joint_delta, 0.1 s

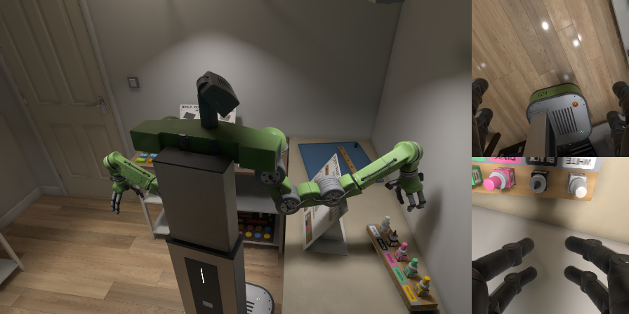R joints 69 25 61 42 118 147 24, 279 -735 239, 6 -27 -96, 90 43 -6, 31, tips 18 -24 146, 18 23 146, -18 23 146, -18 -23 146. L joints 91 -36 89 64 70 -159 142, 77 543 96, 0 0 -100, 96 -30 0, 126, tips 18 74 147, 18 -74 147, -18 -74 147, -18 74 147. Torso joints 643. Base. Camera -777 -417 1061, 78 32 -54, 34 -94 -5

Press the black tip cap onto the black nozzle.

R423531453506497482547501t500500500i500501500m500500500r500500500 B500500500
